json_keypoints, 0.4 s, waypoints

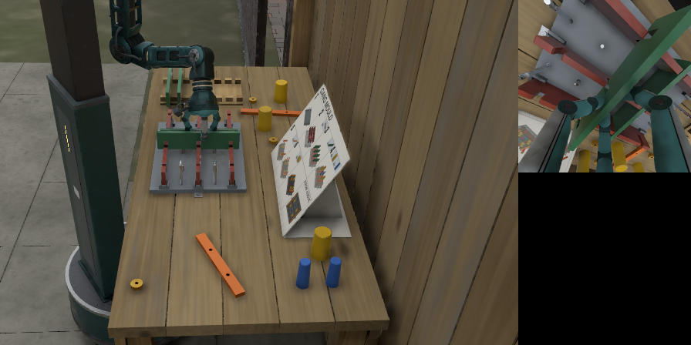R 170 -248 119, 4 7 -100, 42 91 8, 28, tips 0 -9 152, 30 17 153, -20 12 153. Base. Camera -591 -1558 1054, 49 65 -58, 82 -58 5
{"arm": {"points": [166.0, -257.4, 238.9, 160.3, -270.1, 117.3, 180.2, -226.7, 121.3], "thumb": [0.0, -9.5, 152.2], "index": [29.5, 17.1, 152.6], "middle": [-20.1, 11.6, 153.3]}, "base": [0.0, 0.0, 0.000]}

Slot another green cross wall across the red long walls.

{"arm": {"points": [165.3, -256.3, 214.9, 162.6, -262.5, 94.0, 176.4, -232.5, 96.7], "thumb": [0.0, 7.2, 143.1], "index": [23.8, 14.2, 151.2], "middle": [-12.2, 6.7, 150.4]}}
